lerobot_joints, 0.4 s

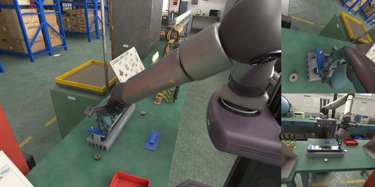R joints -68 60 -55 108 -144 -17 -141, 529 133 916, 0 1 -100, 82 -58 -1, 20, tips 15 28 125, 24 63 126, 7 63 126, -10 40 66, -22 39 60. Torso joints 752. Base. Camera 258 587 1376, 24 -84 -49, -95 -30 4
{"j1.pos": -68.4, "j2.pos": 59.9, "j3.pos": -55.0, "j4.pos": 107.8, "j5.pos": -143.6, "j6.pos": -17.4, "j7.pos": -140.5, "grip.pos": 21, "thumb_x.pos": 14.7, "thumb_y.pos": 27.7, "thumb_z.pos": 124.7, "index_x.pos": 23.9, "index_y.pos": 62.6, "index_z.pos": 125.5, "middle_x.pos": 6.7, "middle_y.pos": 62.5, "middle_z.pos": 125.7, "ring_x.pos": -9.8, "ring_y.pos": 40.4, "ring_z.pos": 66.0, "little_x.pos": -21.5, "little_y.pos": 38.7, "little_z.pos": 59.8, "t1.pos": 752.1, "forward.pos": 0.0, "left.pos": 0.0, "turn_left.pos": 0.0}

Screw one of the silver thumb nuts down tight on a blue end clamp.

{"j1.pos": -69.1, "j2.pos": 80.2, "j3.pos": -71.6, "j4.pos": 85.8, "j5.pos": -140.7, "j6.pos": -66.8, "j7.pos": -91.8, "grip.pos": 3, "thumb_x.pos": 17.2, "thumb_y.pos": 45.0, "thumb_z.pos": 119.3, "index_x.pos": 22.1, "index_y.pos": 51.7, "index_z.pos": 122.5, "middle_x.pos": 5.7, "middle_y.pos": 52.5, "middle_z.pos": 121.7, "ring_x.pos": -9.8, "ring_y.pos": 40.5, "ring_z.pos": 61.5, "little_x.pos": -20.0, "little_y.pos": 39.5, "little_z.pos": 55.3, "t1.pos": 752.1, "forward.pos": -0.1, "left.pos": -0.2, "turn_left.pos": 0.0}
